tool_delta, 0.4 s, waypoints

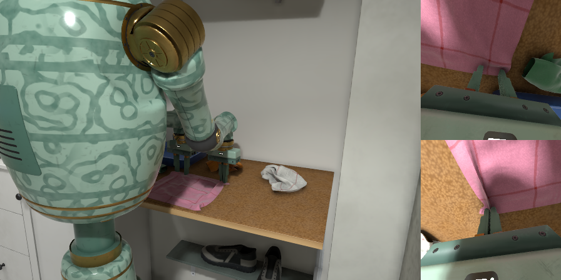R 54 426 1068, 1 100 0, -87 0 49, 2. L -110 426 1157, -1 100 1, -87 -2 49, 34. Base. Camera 440, 0 25 97, 100 -1 0

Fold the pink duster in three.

R500501502500500500501 L500500502499500500493 B500500500
